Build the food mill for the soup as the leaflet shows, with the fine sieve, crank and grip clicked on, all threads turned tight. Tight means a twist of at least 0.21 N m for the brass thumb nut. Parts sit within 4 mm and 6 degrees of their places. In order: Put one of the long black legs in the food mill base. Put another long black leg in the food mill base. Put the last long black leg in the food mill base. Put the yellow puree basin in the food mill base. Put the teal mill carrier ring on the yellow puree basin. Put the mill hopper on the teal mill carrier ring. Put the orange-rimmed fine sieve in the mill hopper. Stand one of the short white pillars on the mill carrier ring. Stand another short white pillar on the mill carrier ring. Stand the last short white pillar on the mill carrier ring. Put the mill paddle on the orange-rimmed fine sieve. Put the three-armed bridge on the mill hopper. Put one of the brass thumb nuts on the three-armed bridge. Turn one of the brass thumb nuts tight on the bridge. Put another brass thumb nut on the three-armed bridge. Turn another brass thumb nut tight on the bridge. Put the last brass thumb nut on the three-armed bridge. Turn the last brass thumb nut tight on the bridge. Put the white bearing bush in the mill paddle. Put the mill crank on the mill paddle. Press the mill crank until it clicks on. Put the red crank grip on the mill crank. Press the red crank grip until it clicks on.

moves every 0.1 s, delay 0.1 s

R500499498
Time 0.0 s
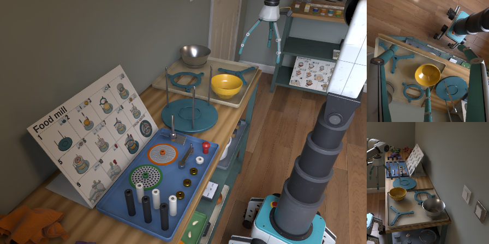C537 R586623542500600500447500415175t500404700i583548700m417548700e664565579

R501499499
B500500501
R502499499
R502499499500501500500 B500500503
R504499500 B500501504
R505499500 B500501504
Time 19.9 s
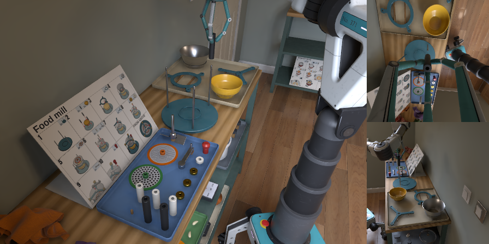C537 R526597510500600500566500425017t500484699i513507699m488507699e586552569

R502506500
hold
hold
R501499499
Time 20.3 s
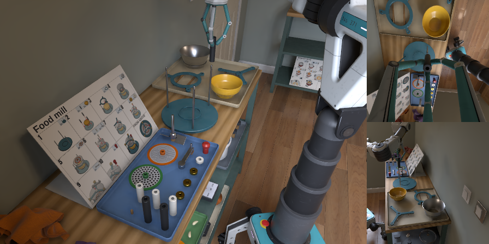C537 R527600511500600500566500425017t500484699i513507699m488507699e588552570

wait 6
R501498498
hold
hold
R501505502
R502511505
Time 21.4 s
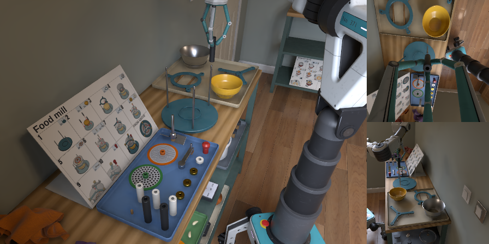C537 R527600511500600500566500425017t500484699i513507699m488507699e588552570

R502515505
R502514503
R501512501
R501510499
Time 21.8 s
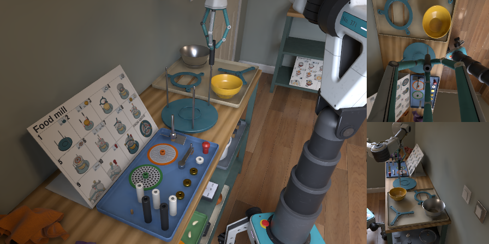C537 R527605513500600500566500425017t500484699i513507699m488507699e590553570

hold
Rt500505499i494495498m507496498
R502500499
hold
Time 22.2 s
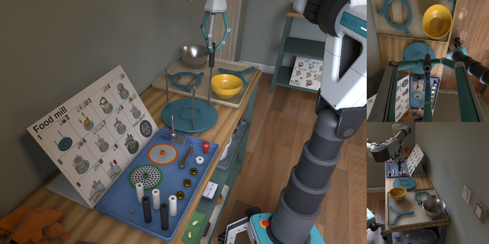C537 R527607513500600500566500425017t500484699i513506699m488507699e591553570

hold
hold
R501509498
R501521498
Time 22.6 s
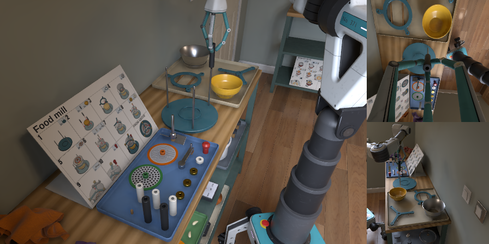C537 R527607513500600500566500425017t500484699i513506699m488507699e591553570

R501537499
R501549499
R502557499t500506498m506495497
R502560499
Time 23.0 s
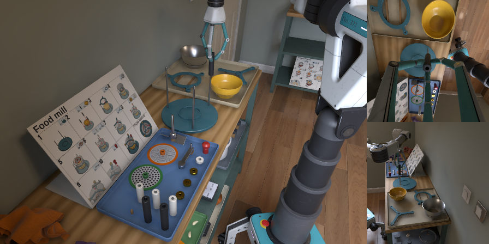C537 R527619513501600500566500425017t500484699i513506699m488507699e593554571

R501562499
R501562499
R501559499i492496497m505494498
R501553499
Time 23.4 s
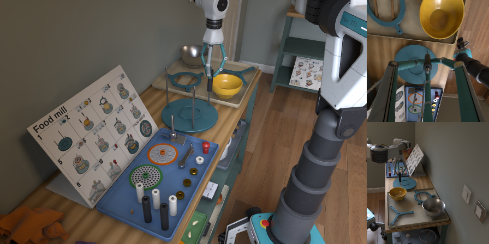C537 R527639513501600500566500425017t500484699i514506699m489507698e593555571

R501543499
R501533499
R501523499
R501516499t500504499i494497498m504496498
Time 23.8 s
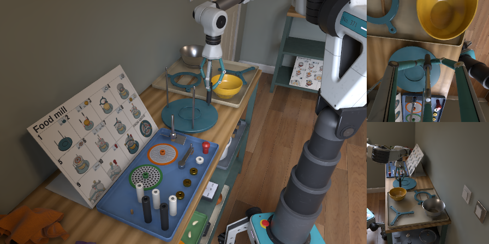C537 R527653513501600500566500425017t500484699i513507699m488507699e591556570

R501509499t500502500i498499500m501499500
Rt500499500i501500500m499500500
Rt500499500i501501500m499501500
Rt500498500i502501500m498501500
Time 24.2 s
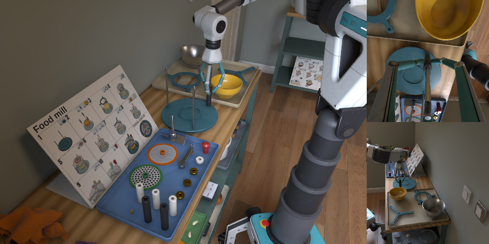C537 R527656513500600500566500425020t500483699i514507699m487508699e590557570

Rt500498500i502501500m498501500
Rt500494500i505503500m494503500
Ri505503500m494503500
Ri504503500m495503500
Rt500499500
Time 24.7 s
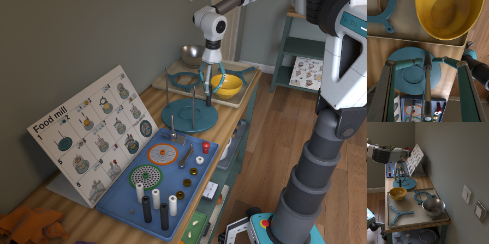C537 R527656513500600500566500425033t500476699i520511699m481511699e590557570

Ri501501500
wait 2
R501488499
R501476499
R501459498
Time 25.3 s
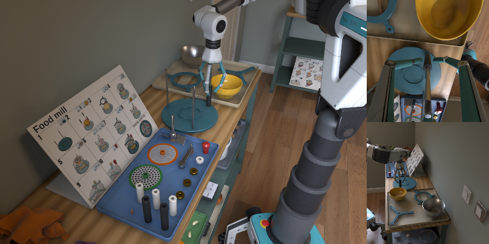C537 R527655513500600500566500425035t500476699i521512699m479512699e590557570

R502445498
R501434498
R501428497
R498428490
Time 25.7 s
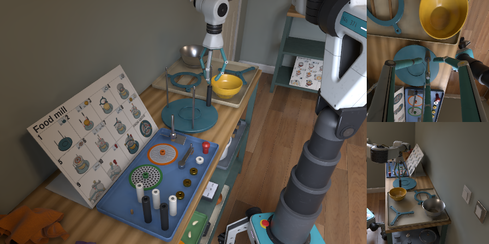C537 R527638513500600500566500425035t500476699i521512699m479512699e593555571

R494432479500499500500
R488447463500498500500
R481464448
R478483437500497499500e430502479
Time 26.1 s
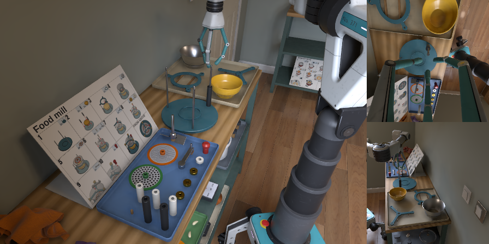C537 R524619506499600500567500426035t500476699i521512699m479512699e588554570

R475495431e426502473
R475502429500497500500
R475505429500497500500
R475507429
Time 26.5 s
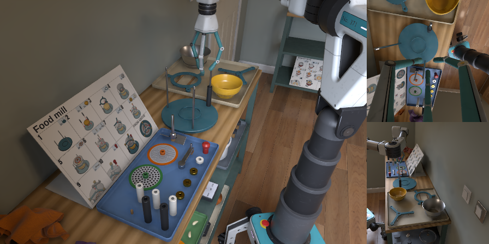C537 R516617486500600500569500428035t500476699i521512699m479512699e565555562

R475507429500497500500
R475508428500497501500
R476507428500497501500e446503449
R476507428500497501500
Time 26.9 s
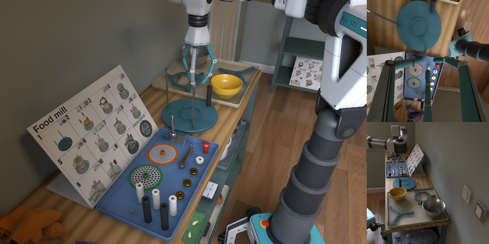C537 R508619464501600500572500430035t500476699i521512699m479512699e543557547

R475507429
R475507429500497501500
R475507429499497501500
R475507429499497501500
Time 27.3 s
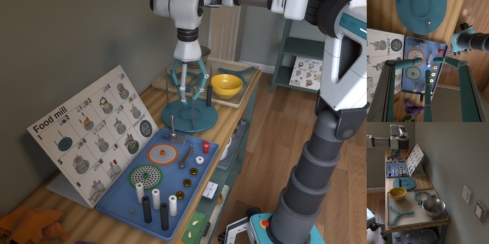C537 R500622442501600501574500432035t500476699i521512699m479512699e527557528

R475507429499497501500
R475507429
R475507429500497500500
R475507429
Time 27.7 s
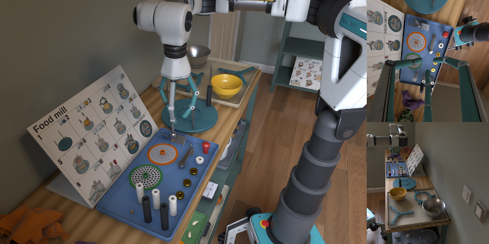C537 R491624420501600500575500434035t500476699i521512699m479512699e517559507

R475507429500497501500
R475507429499497501500
R476507429499497501500
R476508429499497501500
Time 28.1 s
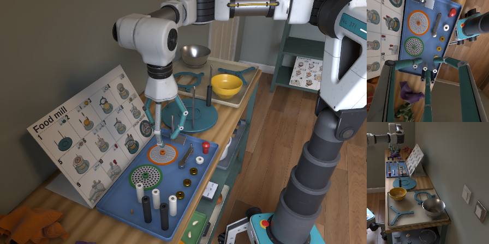C537 R483627398501600501578499437035t500476699i521512699m479512699e512559484

R476511431
R478519437500498502500
R481528446500498502500
R486536460
